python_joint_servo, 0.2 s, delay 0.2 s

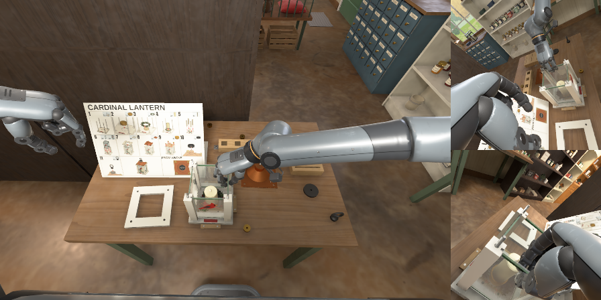R joints 70 56 -94 117 90 -27 -26, 438 -2 1024, -1 6 -100, -3 100 6, 2, tips 17 37 123, 24 56 125, 6 55 124, -14 43 56. L joints 118 132 -123 118 -54 66 119, 386 331 1271, 0 0 -100, -50 86 0, 20, tips 17 -21 123, 26 -72 124, 6 -43 75, -13 -40 67. Torso joints 853. Base. Head 1 53. Camera 125 1 1600, 60 1 -80, 2 -100 0
right.servo_j([1.229, 0.981, -1.641, 2.046, 1.579, -0.473, -0.453])
right.gripper.move(0.002)
right.move_thumb(0.017, 0.037, 0.123)
right.move_index(0.024, 0.056, 0.125)
right.move_middle(0.006, 0.055, 0.124)
right.move_ring(-0.014, 0.043, 0.056)
left.servo_j([2.060, 2.295, -2.149, 2.066, -0.950, 1.153, 2.083])
left.gripper.move(0.020)
left.move_thumb(0.017, -0.021, 0.123)
left.move_index(0.026, -0.072, 0.124)
left.move_middle(0.006, -0.043, 0.075)
left.move_ring(-0.013, -0.040, 0.067)
torso.move(0.853)
base.move(0.000, 0.000, 0.000)
head.move(0.016, 0.921)

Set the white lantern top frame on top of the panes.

right.servo_j([1.248, 1.005, -1.624, 2.078, 1.591, -0.492, -0.437])
right.gripper.move(0.015)
right.move_thumb(0.017, 0.031, 0.123)
right.move_index(0.024, 0.063, 0.125)
right.move_middle(0.006, 0.062, 0.124)
right.move_ring(-0.014, 0.041, 0.064)
left.move_middle(0.006, -0.044, 0.074)
left.move_ring(-0.013, -0.040, 0.066)
